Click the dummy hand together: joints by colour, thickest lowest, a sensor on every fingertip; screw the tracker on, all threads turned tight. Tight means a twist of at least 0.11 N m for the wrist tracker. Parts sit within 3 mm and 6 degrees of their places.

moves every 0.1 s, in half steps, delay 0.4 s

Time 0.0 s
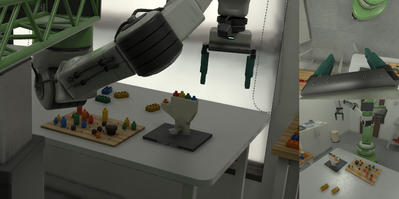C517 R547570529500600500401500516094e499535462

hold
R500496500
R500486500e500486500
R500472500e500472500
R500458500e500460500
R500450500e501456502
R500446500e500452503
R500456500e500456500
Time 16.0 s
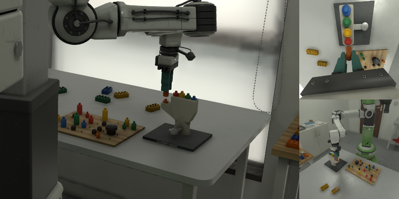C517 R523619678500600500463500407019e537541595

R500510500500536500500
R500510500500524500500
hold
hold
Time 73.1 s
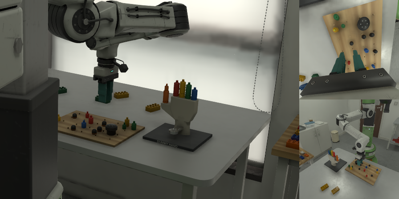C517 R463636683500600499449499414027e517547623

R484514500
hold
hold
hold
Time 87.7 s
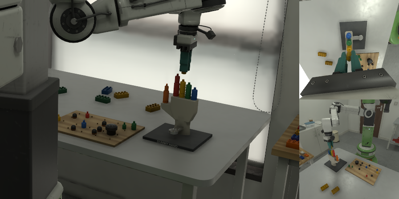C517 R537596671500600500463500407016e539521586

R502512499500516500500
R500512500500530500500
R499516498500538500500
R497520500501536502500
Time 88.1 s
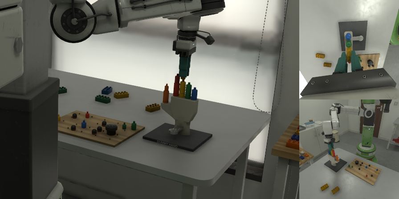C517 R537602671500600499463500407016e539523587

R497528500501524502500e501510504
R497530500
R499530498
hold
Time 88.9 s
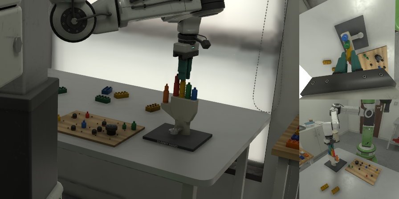C517 R537604671500600500439500421016e539524587

R499498498
R499496498
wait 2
R498496501500500500511
hold
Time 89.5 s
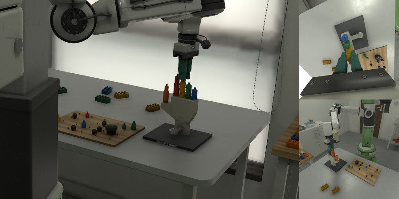C517 R537604670500600500439500421016e539524587

hold
hold
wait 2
R500488497
R499466498
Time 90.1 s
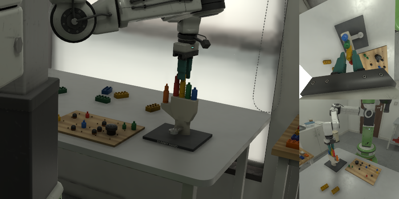C517 R537603671500600500439500421027e539524587

R490442500e495466497
R474426500498498501500e489448499
R447440501498496501500
R417476502500494500500
R406522504500494500500
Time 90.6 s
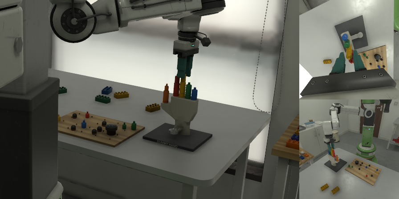C517 R537599670500600500439500421027e538520586

R416562504500494500500e495522529
R433588503500494500500e496538534
R446600503500494500500e498550532
R452604500500494500500e500562528
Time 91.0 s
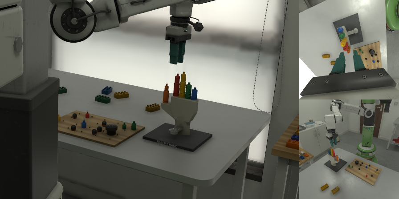C517 R524590671500600500442500419027e536515588

R454604501500494500500e495560532
R454604501
R454602501500496500500
R460596501500494500500
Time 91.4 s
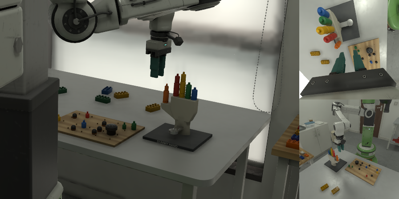C517 R510608672500600499445499416027e536525595

R466584502501494502500e488556523
R474568500e488540520
R482550499502498499500e490532513
R489532499
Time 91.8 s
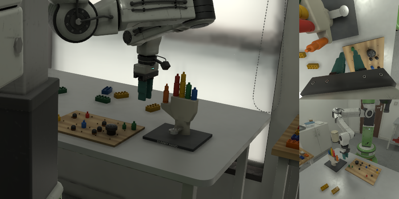C517 R501630672500600499448499414027e534539601

R496512501
hold
R500498500
hold
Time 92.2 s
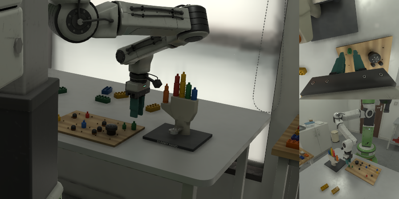C517 R496644672500600499450499413027e532546605

R500502500
R500514500
R500528500
R502534499501500502500
R502534499
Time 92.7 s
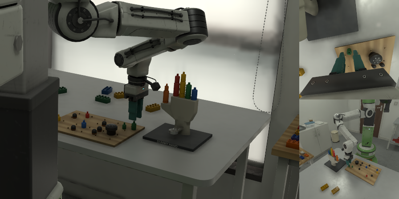C517 R495645672500600500450500413027e531547605

R502526499
R498518501
R500510500
hold
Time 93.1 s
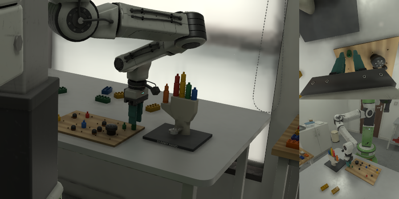C517 R496650672499600500450500413027e531551605

hold
R498498501500500500473
hold
R500498500
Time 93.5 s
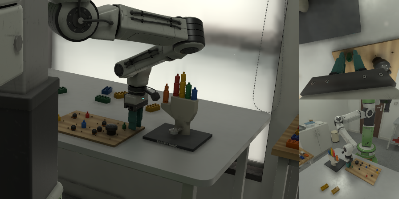C517 R496654672499600500450500413027e530554605

hold
hold
hold
hold
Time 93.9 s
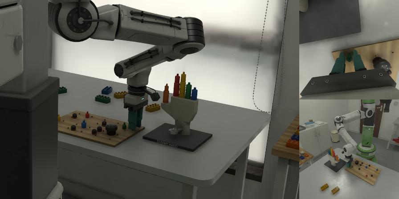C517 R496654672499600500450500413019e530553605

hold
R502478499
R506454498500498500500
R520430499
R533416496500496500500
R546404496500494500500
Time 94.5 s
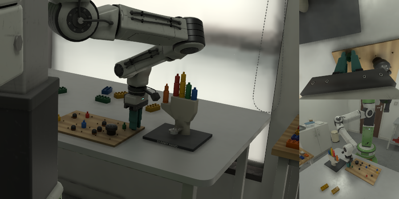C517 R496654672499600500450500413017e531553605

R552400494500494500500
R555398495498494501500e513428469
R553398493497494500500e509430470
R553398496499494498500e506436467
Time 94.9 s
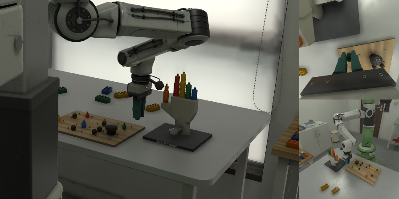C517 R501638672500600501452500412017e535542599

R555398495500494500500e503438469
R555400495e502444468
R556402493500494500500e501450469
R566412493500494500500e500460472
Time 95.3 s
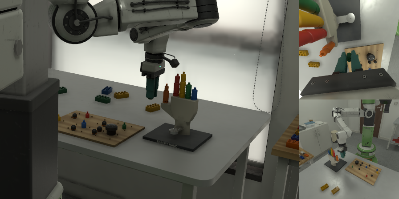C517 R512617670500600500456500410017e537527592

R576430493500494500500e501474476
R579468493500496500500e503492482
R573502492499496498500
R556522493
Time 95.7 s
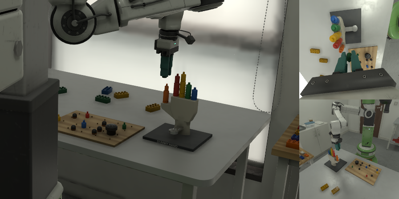C517 R524596669500600500460500408017e537517585

R537524496500498500500
R519516498
R507506499
hold
